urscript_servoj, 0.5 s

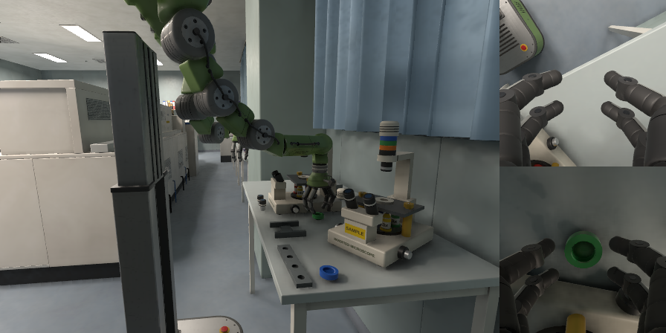R joints -27 27 13 47 147 104 -21, 539 38 846, 0 0 -100, -97 -26 0, 54, tips 18 -35 146, 18 35 146, -18 35 147, -18 -35 146. L joints 61 -22 62 76 114 155 -66, 260 513 992, 0 0 -100, 49 87 0, 42, tips 19 29 146, 18 -29 146, -18 -29 146, -18 29 147. Torso joints 823. Base. Camera 164 -934 1195, 10 98 -17, 99 -10 -2
servoj([-0.4752, 0.4682, 0.2238, 0.8179, 2.5659, 1.8224, -0.3605]) # right
rq_move(146) # right
set_thumb([0.018, -0.035, 0.146]) # right
set_index([0.018, 0.035, 0.146]) # right
set_middle([-0.018, 0.035, 0.147]) # right
set_ring([-0.018, -0.035, 0.146]) # right
servoj([1.0575, -0.3902, 1.0734, 1.3296, 1.9929, 2.7024, -1.1533]) # left
rq_move(171) # left
set_thumb([0.019, 0.029, 0.146]) # left
set_index([0.018, -0.029, 0.146]) # left
set_middle([-0.018, -0.029, 0.146]) # left
set_ring([-0.018, 0.029, 0.147]) # left
set_torso([0.823])
set_base([0.000, 0.000, 0.0000])

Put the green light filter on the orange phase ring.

servoj([-0.4788, 0.5242, 0.1462, 0.7484, 2.6213, 1.7004, -0.3013]) # right
rq_move(177) # right
set_thumb([0.018, -0.026, 0.146]) # right
set_index([0.018, 0.028, 0.146]) # right
set_middle([-0.018, 0.026, 0.147]) # right
set_ring([-0.018, -0.026, 0.146]) # right
servoj([1.0579, -0.3911, 1.0741, 1.3303, 1.9928, 2.7027, -1.1539]) # left
set_ring([-0.018, 0.029, 0.146]) # left
